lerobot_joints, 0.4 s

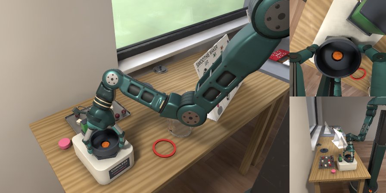R joints -48 20 93 33 -90 127, 332 366 128, 1 -1 -100, 31 -95 1, 106, tips 0 -62 153, 53 30 153, -53 30 153. Torso joints 824. Base. Camera -249 480 742, 73 -35 -59, -44 -90 -2
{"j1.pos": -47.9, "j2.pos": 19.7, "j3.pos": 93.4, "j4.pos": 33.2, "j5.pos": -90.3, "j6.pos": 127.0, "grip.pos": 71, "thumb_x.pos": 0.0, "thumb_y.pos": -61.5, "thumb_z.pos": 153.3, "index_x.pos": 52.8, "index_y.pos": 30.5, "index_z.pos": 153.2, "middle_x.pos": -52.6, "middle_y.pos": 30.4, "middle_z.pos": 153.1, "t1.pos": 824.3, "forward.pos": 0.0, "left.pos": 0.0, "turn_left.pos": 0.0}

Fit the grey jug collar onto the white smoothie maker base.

{"j1.pos": -47.9, "j2.pos": 19.9, "j3.pos": 93.7, "j4.pos": 33.2, "j5.pos": -90.5, "j6.pos": 127.1, "grip.pos": 72, "thumb_x.pos": 0.0, "thumb_y.pos": -62.6, "thumb_z.pos": 153.3, "index_x.pos": 54.0, "index_y.pos": 30.6, "index_z.pos": 153.2, "middle_x.pos": -53.6, "middle_y.pos": 30.3, "middle_z.pos": 153.1, "t1.pos": 825.1, "forward.pos": 0.1, "left.pos": 0.0, "turn_left.pos": 0.0}
